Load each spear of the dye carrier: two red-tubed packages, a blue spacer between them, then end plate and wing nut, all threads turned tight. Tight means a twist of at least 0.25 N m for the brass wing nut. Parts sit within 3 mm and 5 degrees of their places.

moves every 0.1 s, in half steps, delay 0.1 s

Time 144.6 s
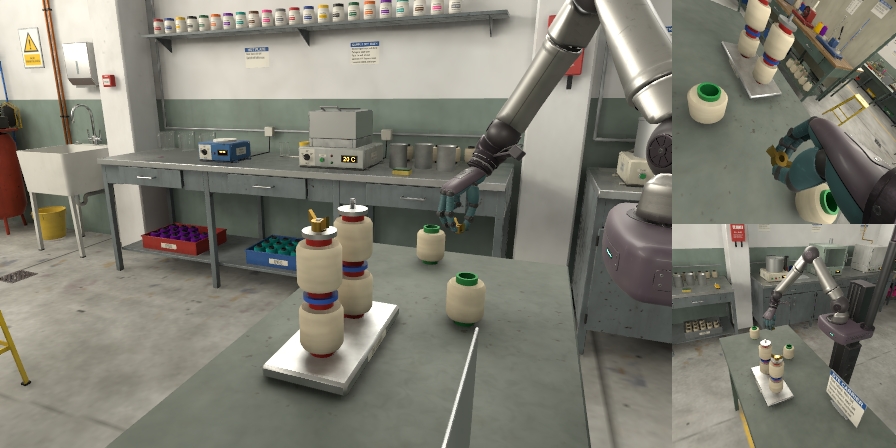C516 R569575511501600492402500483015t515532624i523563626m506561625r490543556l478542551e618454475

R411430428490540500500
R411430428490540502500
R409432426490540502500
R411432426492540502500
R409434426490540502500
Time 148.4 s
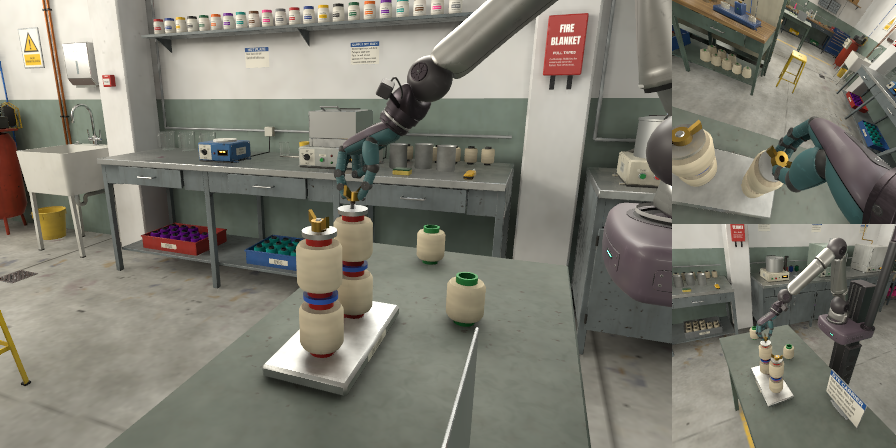C516 R507545463489598483418500557015t515532624i524562626m506561625r490543556l478542551e600440429

R500498496526500484500
R502500498518500490500
R502502498
hold
hold
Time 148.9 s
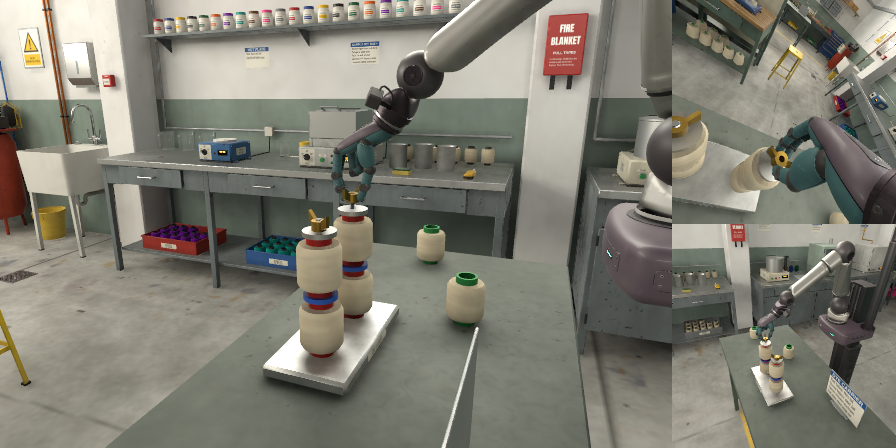C516 R506546463498600497418500557015t515532624i524562626m506561625r490543556l478542551e594442416

hold
R502504500
R504508500
R504512502
R504510502
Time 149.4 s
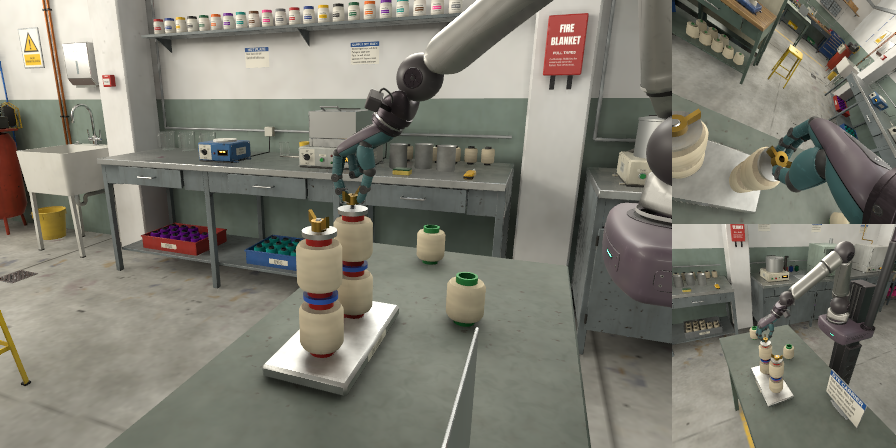C516 R506547463498600497418500557015t515532624i524562626m506561625r490543556l478542551e594442416

R502506502
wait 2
R502504500t501511497i499493498m500496499
Rt500501500i500501500m500500501
Rt500498500i500502500m500502500
Rt500496500i500504500m500504500
